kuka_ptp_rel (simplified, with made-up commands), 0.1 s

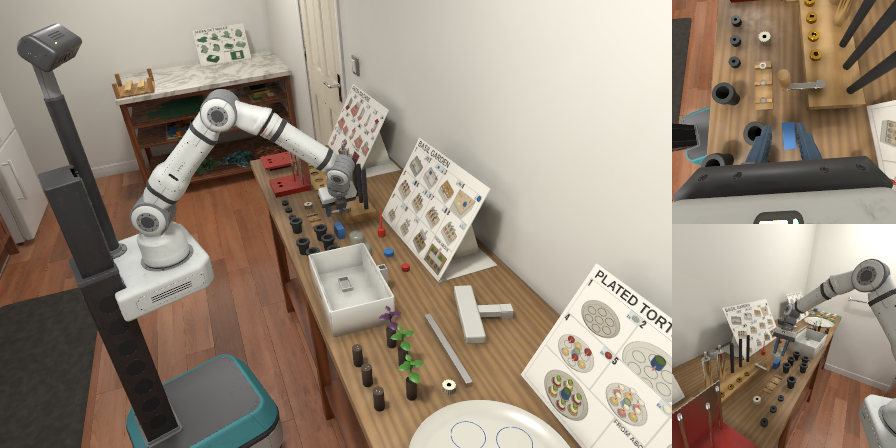R joints 34 37 93 31 64 54, 571 -218 96, 13 48 -87, 97 -26 0, 35. Torso joints 511. Base. Camera -176 -1480 920, 44 74 -51, 83 -55 -10

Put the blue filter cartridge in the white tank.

; hold
